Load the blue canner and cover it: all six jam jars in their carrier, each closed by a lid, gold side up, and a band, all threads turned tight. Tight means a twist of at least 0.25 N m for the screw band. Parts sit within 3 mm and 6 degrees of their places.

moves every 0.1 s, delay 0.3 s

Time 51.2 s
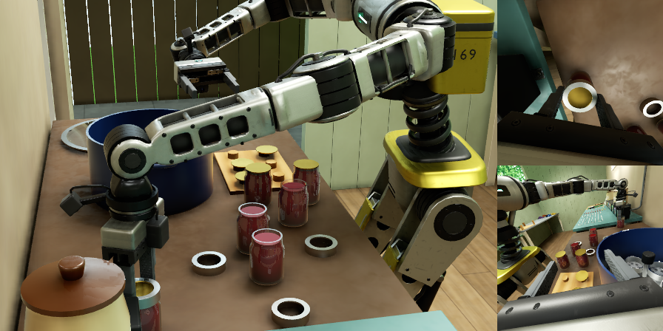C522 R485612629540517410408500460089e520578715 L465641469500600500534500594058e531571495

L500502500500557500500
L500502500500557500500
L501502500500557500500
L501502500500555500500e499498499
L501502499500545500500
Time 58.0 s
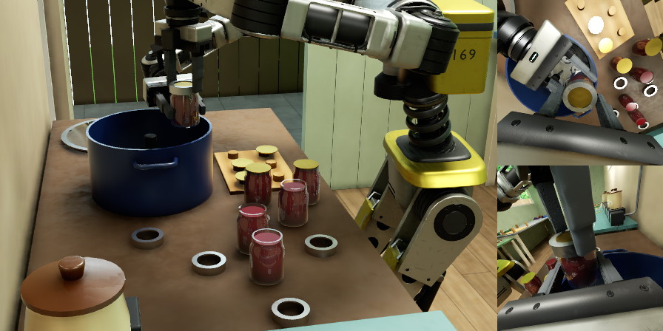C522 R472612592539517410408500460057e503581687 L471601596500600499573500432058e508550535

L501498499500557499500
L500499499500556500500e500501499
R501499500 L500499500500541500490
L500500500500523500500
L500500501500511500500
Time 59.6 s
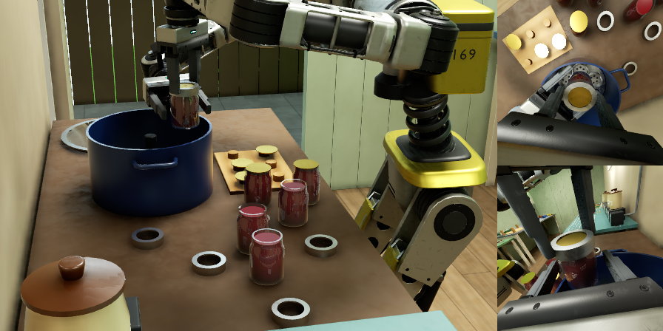C522 R472612592540517410408500460082e503581687 L471601596500600500451500413058e508553534

R490501535
R491500547500500500500 L498499501500499500500
R494500553e509495522 L495499502500498500500
R500500556e512493526 L495499502500498500500
R506500556
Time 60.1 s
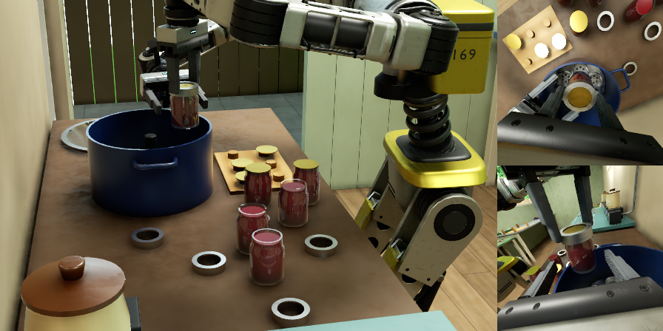C522 R469612604539517410408500460088e504581691 L471601596500600500452500412058e508553534

R512500554
R516500549 L500499500
R516500539
R512500525
R507500513
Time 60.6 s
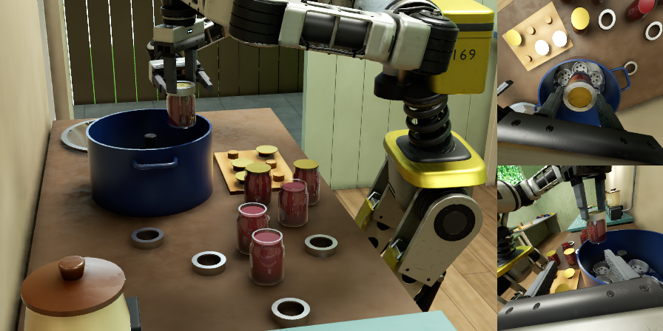C522 R471612633539517410408500461088e512579706 L469601596500600500454500411058e507553535

R503500505
hold
hold
hold
hold
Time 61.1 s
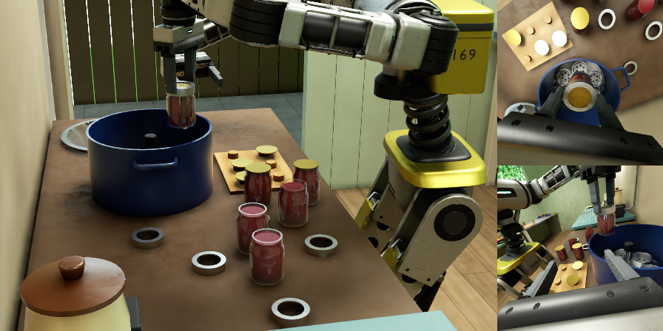C522 R475612643539517410408500460088e519578714 L469601596500600500454500411058e507554535

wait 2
L501506500
L501515499500499500500
L501526499
L501533499
L501538499
L500538500
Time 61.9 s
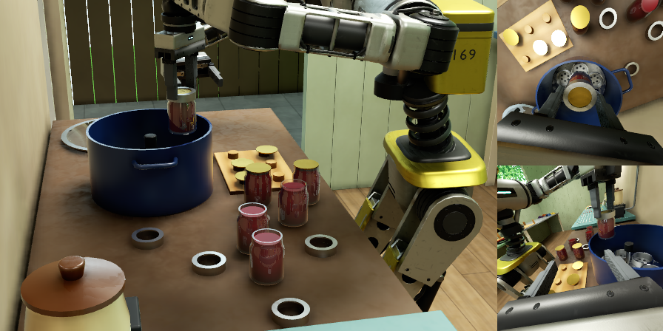C522 R475612643539517410408500460088e518578714 L470605596500600500454500411058e507555535

L500539500
L500538500
L500533500
L500526500
L500519500
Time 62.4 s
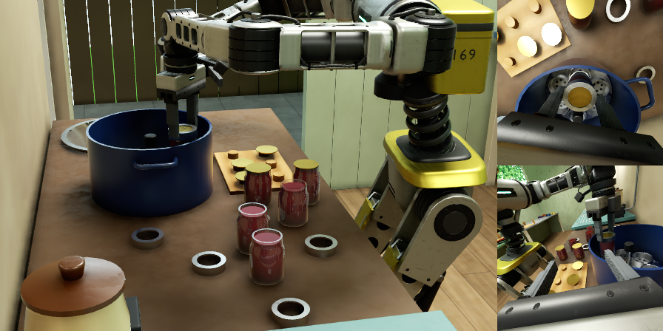C522 R475612643539517410408500460088e518578714 L470626596500600500454500411058e506565534

L500513500
L500506500
L501502500
hold
hold
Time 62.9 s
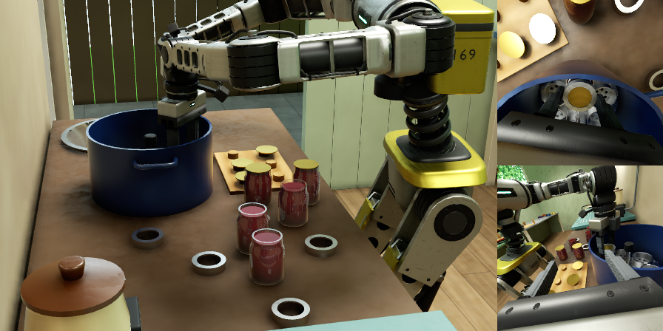C522 R475612643539517410408500460088e518578714 L470638596500600500454500411058e506572535

L500499500
hold
L500500500500500500510
L500500500500500500507
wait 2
L500500500
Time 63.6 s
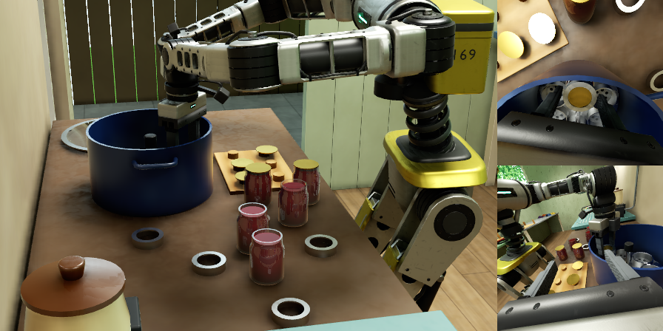C522 R475612643539517410408500460088e518578714 L470638596500600500454500411068e506572535

L500497500
L500491500
L500479500
L501468500
L506459502
L514457505
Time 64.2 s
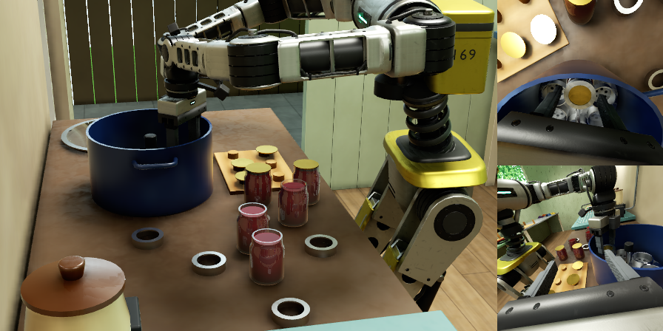C522 R475612643539517410408500460088e518578714 L470636596500600500454500411065e506572535

L530470510
L544487515e502488496
L552500518
L551509517
L543527514
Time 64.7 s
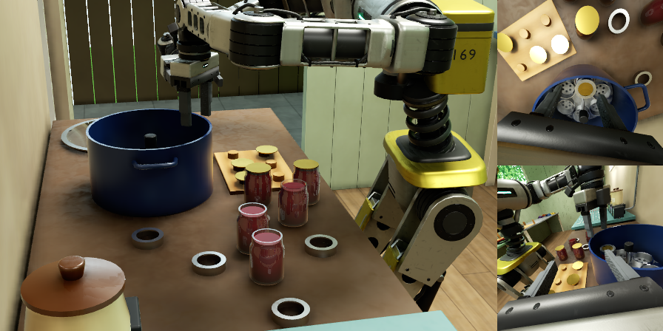C522 R475612643539517410408500460088e518578714 L479618599500600500454500411065e507562533

L531543511
L518552507
L509551503
L504540501
L502525500
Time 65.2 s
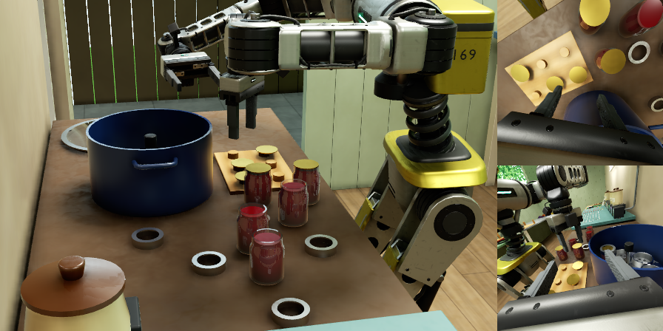C522 R475612643539517410408500460088e518578714 L501631607500600500454500411065e506565535

L500512500
hold
hold
hold
hold
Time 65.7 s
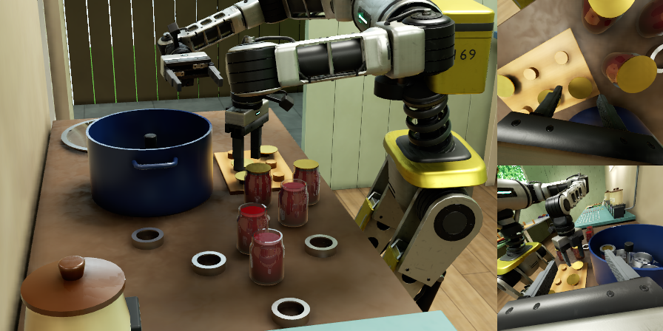C522 R475612643539517410408500460088e518578714 L502646607500600500454500411065e506575537

L500508500
L499516500
L500518499
L499514500
L500509500
hold
L500501500
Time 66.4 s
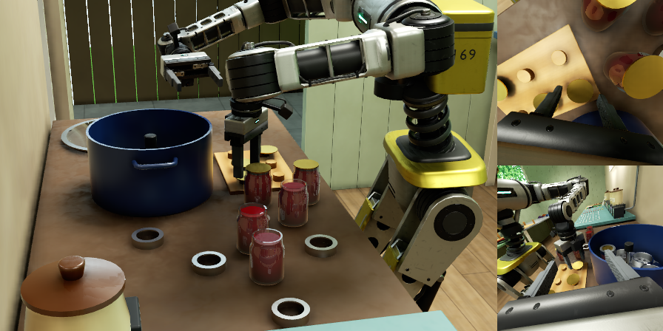C522 R475612643539517410408500460088e518578714 L502651607500600500454500411065e506578537

L500500500500500500482
hold
hold
hold
L500499500
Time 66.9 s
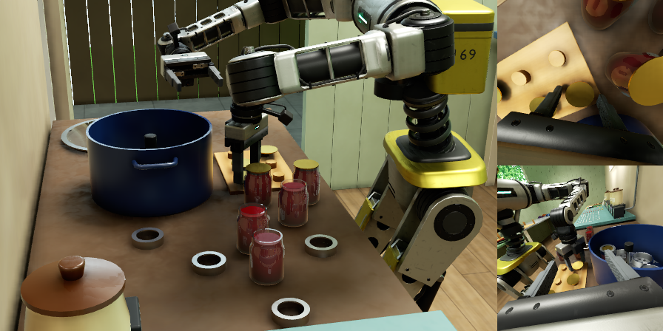C522 R475612643539517410408500460088e518578714 L502654607500600500454500411053e507579538

L500494500500500500495
L500486499
L498471495500498500500
L497458489500496500500
L493457474500494500500
L490466459500493500500
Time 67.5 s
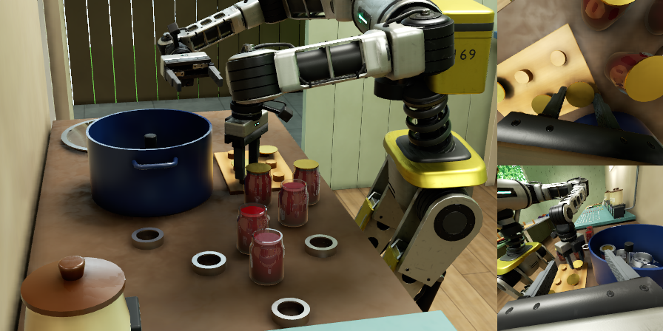C522 R475612643539517410408500460088e518578714 L502651607500600500454500411050e506578537

L489480447500493500500
L490491441499494500500
L493498438499494499500e529494451
L496500438499494499500
L499501438500493500500
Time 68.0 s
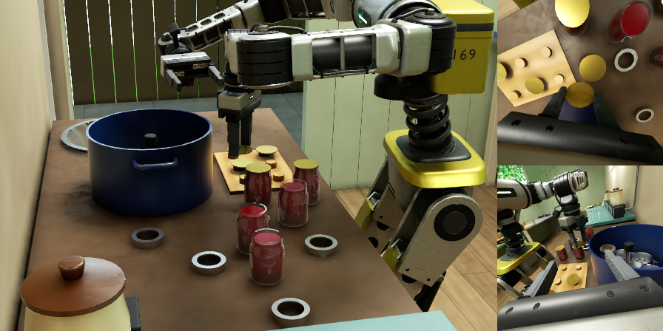C522 R475612643539517410408500460088e518578714 L498632591499600501464500407050e511567520

L502501438500493500500
L506500438499493500500
L509500439499494500500
L512500440499494500500
L515500441500493500500
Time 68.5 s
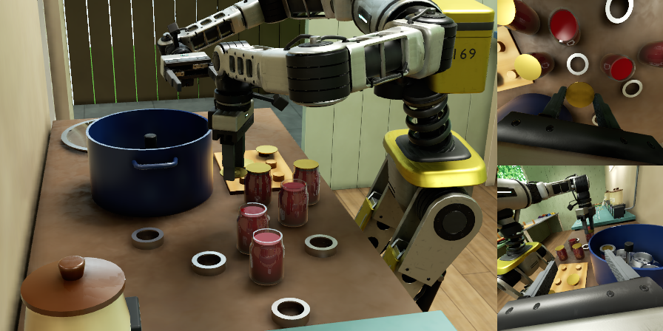C522 R475612643539517410408500460088e518578713 L497632558500600501475501403050e531566495

L517500443500493500500
L517500448499494500500
L514500462499496500500
L509500477500497499500
L504500489
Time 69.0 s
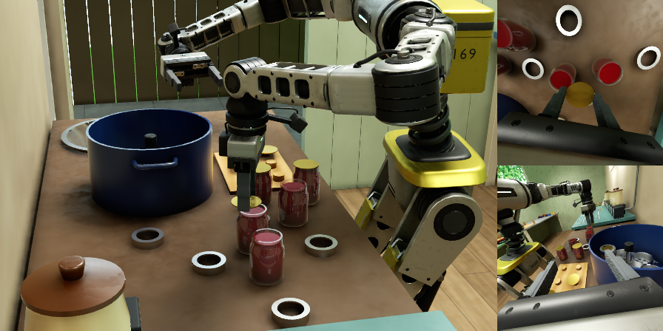C522 R475612643539517410408500460088e518578713 L504632526500600501487501401050e559567480

hold
hold
hold
hold
hold
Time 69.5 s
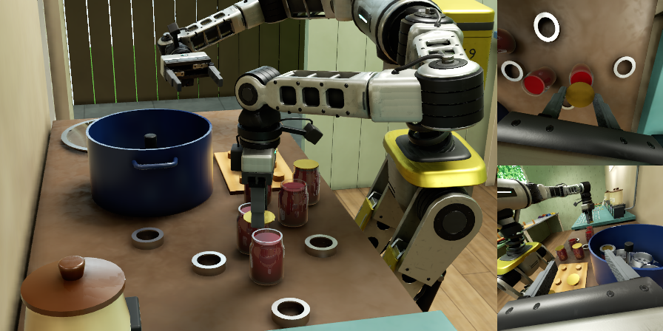C522 R475612643539517410408500460088e518578713 L509632514500600500492500400050e570568478

hold
L506508500
L510516499499500501500
L509518499
L505515500500500500500
L502509500
L500504499
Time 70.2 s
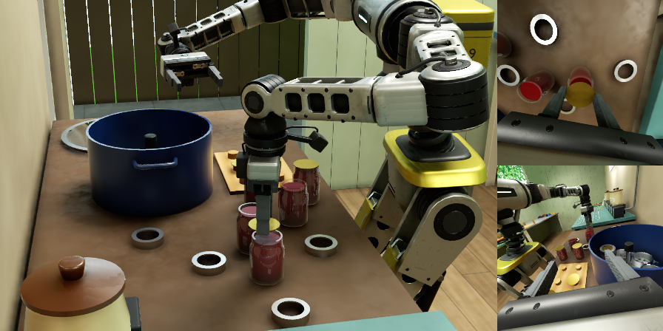C522 R475612643539517410408500460088e518578713 L511636514500600499492499400050e572568478

L500501500
L500500500500500500512
hold
L500500500
hold
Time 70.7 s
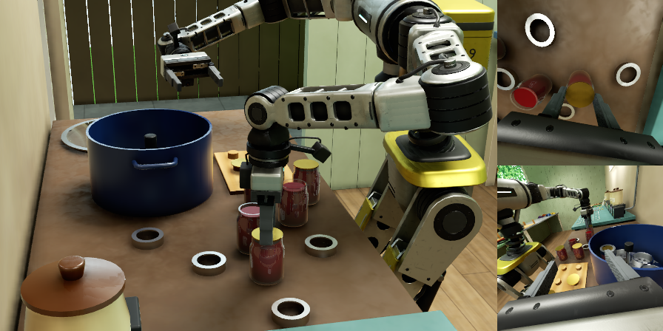C522 R475612643539517410408500460088e518578713 L512640514500600500492500400053e572569478

hold
L500496500
L500490500500498500500
L501484496500486500500
L503483491500473500513
L505488483500461500500
L507495476500453500500
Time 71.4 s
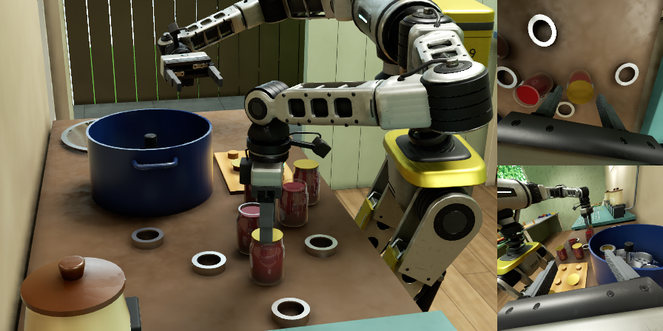C522 R475612643539517410408500460088e518578713 L512637514500600500495500400062e573569478

L508500472500450500500
L509503471500449500500
L508505472500449500500e518503501
Re499498499 L507508473500450500500e516504501
L507512475500450500500e513504501
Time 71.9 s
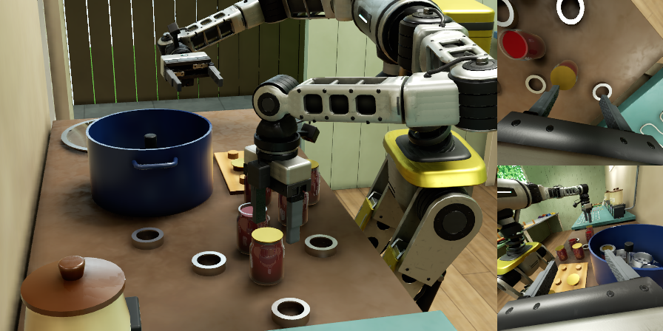C522 R475612643539517410408500460088e518578713 L515633503500600500567500426075e581568477

L506515477500449500500
L507520480500449500500
L505523484500450500500
L503525489500452500500
L501524493499457500500
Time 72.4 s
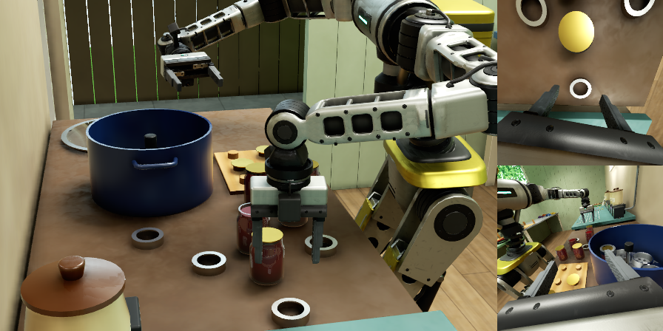C522 R475612643539517410408500460088e518578713 L519639489500600500599500510075e588569478

L501518497499468500500
L501511499500480500500
L500505500500490500500
hold
hold
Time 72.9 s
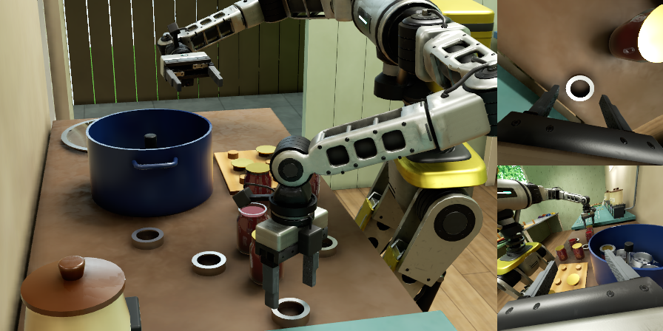C522 R475612643539517410408500460088e518578714 L521650485501600500566500575075e587569478

hold
hold
L500508500
L500516500500500501500
L500518500
L500514500
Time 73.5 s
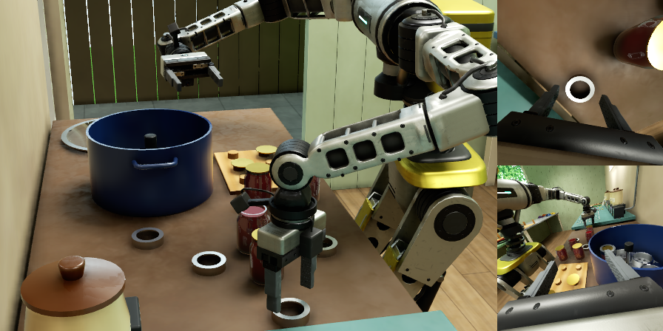C522 R475612643539517410408500460088e518578714 L521651485501600500562500578075e587569478

L500509500
L500504500500500500478
hold
hold
L500500501500500500493
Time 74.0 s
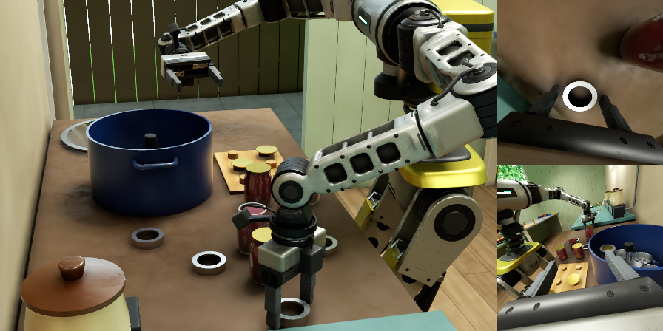C522 R475612643539517410408500460088e518578714 L521658485500600500562500578075e584569477

L500499501
L500492500500497500500
L500484500500491500504
L500475501500475500500
L499469502500458500500e512501501
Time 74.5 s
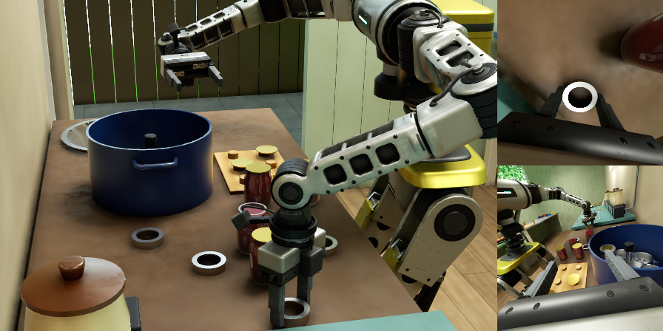C522 R475612643539517410408500460088e518578713 L521659485500600500562500578058e584569477

L498466506501449500500e510502502
L497465510501446500500e506501502
L495467515500445499500
L494472521500445499500
L492481528500445500500
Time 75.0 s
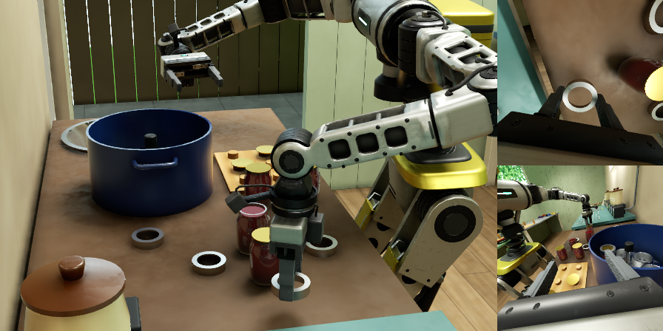C522 R476612643539517410408500460088e518578714 L520645486500600500513500599058e589569478

L491488532500445500500
L490494534500445500500
L489498535501445500500
L489500535501446500500
L490500532500450500500e473497501
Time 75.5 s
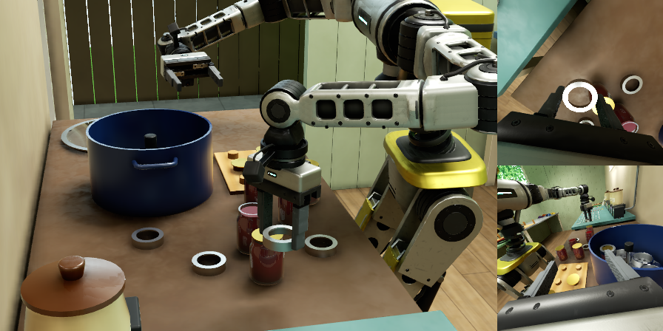C522 R476612643539517410408500460088e518578714 L517632499500600500423500564058e585569478

Re499498500 L493501524500462500500e479495501
L496501515501475500500
L498500507501488500500
L500500502500496500500
L500500500
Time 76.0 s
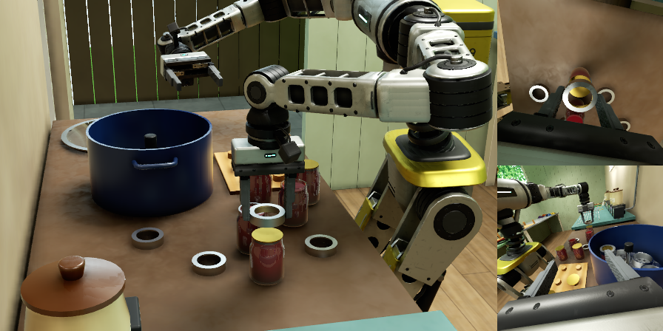C522 R475612643539517410408500460088e518577713 L511632515500600499402500480058e572568478

hold
hold
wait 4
L502508494
L504516489
L503518491
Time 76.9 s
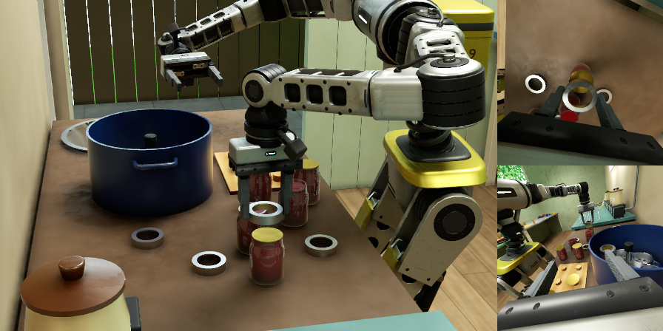C522 R475612643539517410408500460088e518577713 L511632517500600500405500469058e571567478

L501514497
L500508500
L500504500
hold
hold
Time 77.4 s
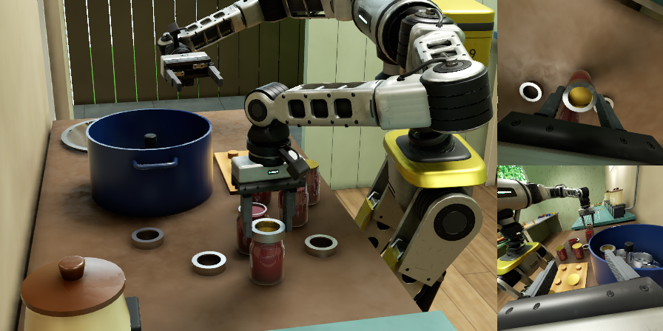C522 R475612643539517410408500460088e518577713 L512639514500600500405500469058e572568478

hold
L500502500500511500500
L500505500500525500500
L500504500500540500500
L500503500500550500500
L500503500500555500500
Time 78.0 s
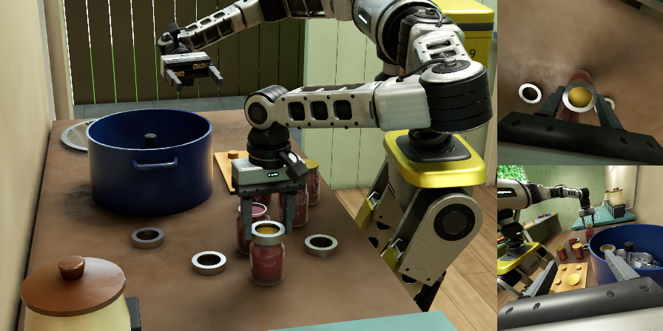C522 R475612643539517410408500460088e518577713 L512640514500600500403500475058e572569478

L500503500500557500500
L500503500500557500500
L500503500500557500500
L500503500500557500500
L500503500500557500500
